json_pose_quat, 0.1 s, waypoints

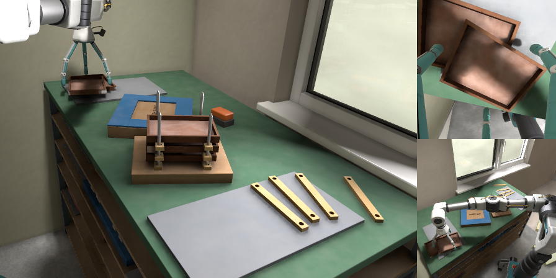R 705 110 855, 0 -1 -100, -76 -65 1, 175, tips 0 -94 200, 82 47 200, -82 47 200. Base. Camera -362 -807 1290, 84 31 -44, 38 -92 8
{"arm": {"position": [0.705, 0.110, 0.855], "rotation": [0.003, 0.910, -0.416, -0.001], "gripper": 0.175, "thumb": [0.000, -0.094, 0.200], "index": [0.082, 0.047, 0.200], "middle": [-0.082, 0.047, 0.200]}, "base": [0.000, 0.000, 0.000]}

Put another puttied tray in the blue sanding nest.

{"arm": {"position": [0.706, 0.111, 0.845], "rotation": [0.001, 0.910, -0.415, 0.001]}, "base": [0.000, 0.000, -0.001]}
